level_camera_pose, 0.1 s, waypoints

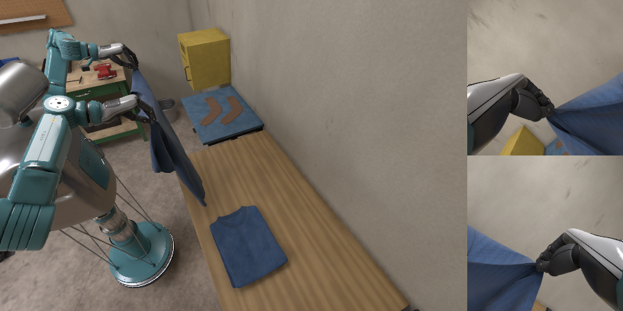R -268 431 544, 53 82 23, 74 -58 34, 0, tips 15 40 125, 22 48 125, 5 46 124. L -432 431 910, 52 82 24, -75 57 -34, 0, tips 12 -40 124, 21 -46 124, 5 -49 126. Base. Camera 1924, -1 75 67, 100 2 0
R433608386553582523574442534000t500500500i500500500m500500500 L392608478552582524425557466000t500500500i500500500m500500500 B500500500

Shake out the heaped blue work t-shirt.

Rt506540477i495473485m501489493 L392608478552582524425558466000t509460477i496525485m500514491 B446500500
